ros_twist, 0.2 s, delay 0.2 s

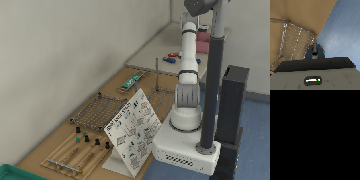R 242 -613 226, 0 0 -100, -87 -49 0, 16. Base. Camera -276 1255 1196, 37 -77 -51, -91 -42 -3

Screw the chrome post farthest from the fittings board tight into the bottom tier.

twist: {linear: {x: 0.000, y: 0.000, z: 0.000}, angular: {x: 0.03, y: -0.02, z: 0.19}}
gripper: {position: 0.031}
cmd_vel: {linear: {x: 0.000, y: 0.000}, angular: {z: 0.00}}
